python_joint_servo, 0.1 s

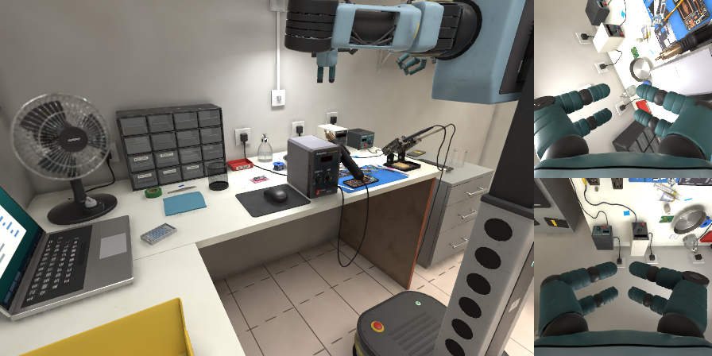R joints 80 67 -64 133 68 -89 -28, 471 -222 1168, 57 0 -82, 0 100 0, 12, tips 19 -14 109, 19 15 109, -19 14 109, -19 -14 109. L joints 92 84 -80 135 -93 56 -164, 460 199 1170, 55 -42 -72, -58 44 -69, 28, tips 19 22 109, 19 -22 109, -19 -22 109, -19 22 109. Torso joints 787. Base. Camera -353 844 1214, 82 -41 -39, -46 -89 -2
right.servo_j([1.402, 1.178, -1.113, 2.328, 1.181, -1.556, -0.487])
right.gripper.move(0.012)
right.move_thumb(0.019, -0.014, 0.109)
right.move_index(0.019, 0.015, 0.109)
right.move_middle(-0.019, 0.014, 0.109)
right.move_ring(-0.019, -0.014, 0.109)
left.servo_j([1.597, 1.474, -1.392, 2.350, -1.620, 0.974, -2.857])
left.gripper.move(0.028)
left.move_thumb(0.019, 0.022, 0.109)
left.move_index(0.019, -0.022, 0.109)
left.move_middle(-0.019, -0.022, 0.109)
left.move_ring(-0.019, 0.022, 0.109)
torso.move(0.787)
base.move(0.000, 0.000, 0.000)

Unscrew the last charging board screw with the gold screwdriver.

right.servo_j([1.402, 1.179, -1.113, 2.331, 1.182, -1.557, -0.486])
right.gripper.move(0.013)
right.move_thumb(0.019, -0.015, 0.110)
right.move_index(0.019, 0.015, 0.110)
right.move_middle(-0.019, 0.015, 0.110)
right.move_ring(-0.019, -0.015, 0.110)
left.servo_j([1.598, 1.476, -1.391, 2.353, -1.622, 0.974, -2.853])
